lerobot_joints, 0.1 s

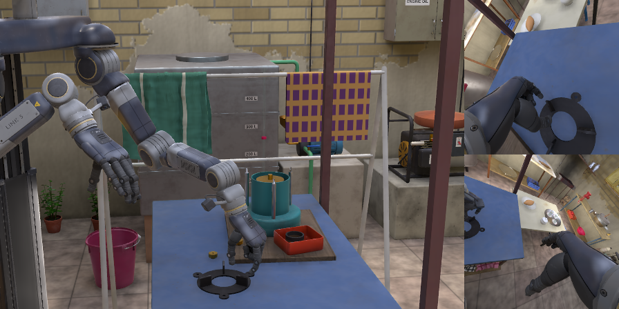R joints 54 57 -66 120 40 -98 40, 463 -205 331, 0 0 -100, 100 0 0, 96, tips 15 -12 123, 21 106 124, 4 106 125, -13 107 122, -28 104 102. L joints 6 41 -35 50 13 -62 22, 607 110 61, -22 1 -98, -97 2 22, 27, tips 15 -17 124, 15 -76 126, 7 -43 74, -10 -40 66, -21 -39 59. Torso joints 714. Base. Camera 1268 -1162 735, -46 85 -26, 88 48 -1
{"right_j1.pos": 54.2, "right_j2.pos": 56.6, "right_j3.pos": -65.9, "right_j4.pos": 119.8, "right_j5.pos": 39.6, "right_j6.pos": -98.4, "right_j7.pos": 40.5, "right_grip.pos": 100, "right_thumb_x.pos": 14.9, "right_thumb_y.pos": -12.0, "right_thumb_z.pos": 123.1, "right_index_x.pos": 21.1, "right_index_y.pos": 105.6, "right_index_z.pos": 124.2, "right_middle_x.pos": 3.9, "right_middle_y.pos": 106.3, "right_middle_z.pos": 125.3, "right_ring_x.pos": -12.5, "right_ring_y.pos": 106.7, "right_ring_z.pos": 121.6, "right_little_x.pos": -28.2, "right_little_y.pos": 104.3, "right_little_z.pos": 102.2, "left_j1.pos": 5.8, "left_j2.pos": 40.6, "left_j3.pos": -35.4, "left_j4.pos": 49.9, "left_j5.pos": 13.4, "left_j6.pos": -62.3, "left_j7.pos": 21.6, "left_grip.pos": 28, "left_thumb_x.pos": 14.8, "left_thumb_y.pos": -17.4, "left_thumb_z.pos": 124.3, "left_index_x.pos": 15.2, "left_index_y.pos": -76.1, "left_index_z.pos": 125.7, "left_middle_x.pos": 6.6, "left_middle_y.pos": -43.2, "left_middle_z.pos": 73.9, "left_ring_x.pos": -10.0, "left_ring_y.pos": -40.2, "left_ring_z.pos": 65.7, "left_little_x.pos": -21.5, "left_little_y.pos": -39.0, "left_little_z.pos": 59.1, "t1.pos": 714.2, "forward.pos": 0.0, "left.pos": 0.0, "turn_left.pos": 0.0}

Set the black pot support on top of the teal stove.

{"right_j1.pos": 54.2, "right_j2.pos": 56.6, "right_j3.pos": -65.9, "right_j4.pos": 119.8, "right_j5.pos": 39.6, "right_j6.pos": -98.4, "right_j7.pos": 40.5, "right_grip.pos": 100, "right_thumb_x.pos": 14.9, "right_thumb_y.pos": -12.0, "right_thumb_z.pos": 123.1, "right_index_x.pos": 21.1, "right_index_y.pos": 105.6, "right_index_z.pos": 124.2, "right_middle_x.pos": 3.9, "right_middle_y.pos": 106.3, "right_middle_z.pos": 125.3, "right_ring_x.pos": -12.6, "right_ring_y.pos": 106.7, "right_ring_z.pos": 121.6, "right_little_x.pos": -28.2, "right_little_y.pos": 104.3, "right_little_z.pos": 102.2, "left_j1.pos": 4.7, "left_j2.pos": 40.5, "left_j3.pos": -35.2, "left_j4.pos": 46.3, "left_j5.pos": 12.9, "left_j6.pos": -59.2, "left_j7.pos": 22.6, "left_grip.pos": 26, "left_thumb_x.pos": 14.8, "left_thumb_y.pos": -20.9, "left_thumb_z.pos": 123.8, "left_index_x.pos": 15.2, "left_index_y.pos": -72.5, "left_index_z.pos": 125.1, "left_middle_x.pos": 6.6, "left_middle_y.pos": -43.2, "left_middle_z.pos": 74.0, "left_ring_x.pos": -10.1, "left_ring_y.pos": -40.3, "left_ring_z.pos": 65.8, "left_little_x.pos": -21.2, "left_little_y.pos": -38.8, "left_little_z.pos": 58.7, "t1.pos": 714.2, "forward.pos": 0.0, "left.pos": 0.0, "turn_left.pos": 0.0}
